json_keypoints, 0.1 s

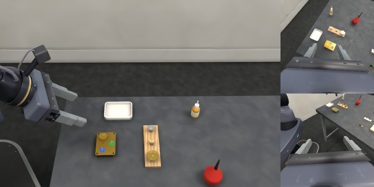R 468 -29 159, -22 80 -55, 96 29 4, 110. L 401 373 155, 15 68 -72, 98 -22 0, 70. Camera 833 235 667, -55 41 -73, 58 82 2
{"right": {"points": [494.9, -125.4, 225.6, 406.1, -47.7, 156.9, 530.4, -10.1, 161.8]}, "left": {"points": [382.9, 291.4, 241.6, 445.0, 362.7, 154.9, 357.0, 382.6, 155.2]}}

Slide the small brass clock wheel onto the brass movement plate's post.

{"right": {"points": [494.6, -125.4, 225.7, 406.0, -47.7, 156.9, 530.3, -10.1, 162.0]}, "left": {"points": [383.0, 288.8, 244.7, 445.1, 360.3, 158.3, 357.0, 380.0, 158.4]}}
